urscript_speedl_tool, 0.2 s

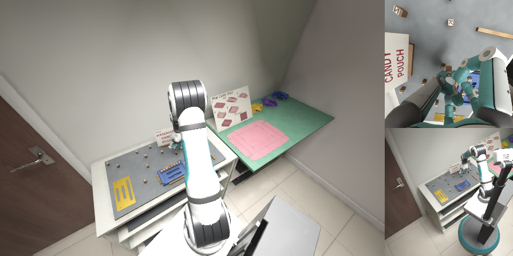R -84 752 640, 1 100 0, -22 0 -98, 29, tips 0 28 100, 25 -8 109, 8 9 146, -16 22 108, -10 -5 146. Base. Camera 854, 0 67 74, 100 0 0

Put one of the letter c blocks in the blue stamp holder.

speedl(in_tool([0.042, 0.250, 0.001, -0.01, 0.00, 0.33]), a=5)
rq_move(233)
set_thumb([0.000, 0.000, 0.000])
set_index([0.000, 0.000, 0.000])
set_middle([0.000, 0.000, 0.000])
set_ring([0.000, 0.000, 0.000])
set_little([0.000, 0.000, 0.000])
set_base([0.000, 0.000, 0.00])
